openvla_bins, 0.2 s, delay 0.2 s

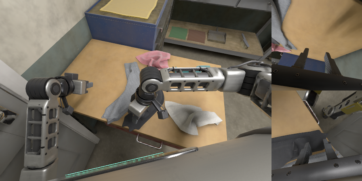R 11 110 501, -15 67 72, -61 51 -61, 38. L -227 -30 534, 10 -12 99, -99 -13 8, 46. Base. Head -12 57. Camera 1340, 0 -54 -84

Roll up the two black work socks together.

121 136 126 143 136 120 87 128 128 128 128 128 128 107 128 128 128 128 128
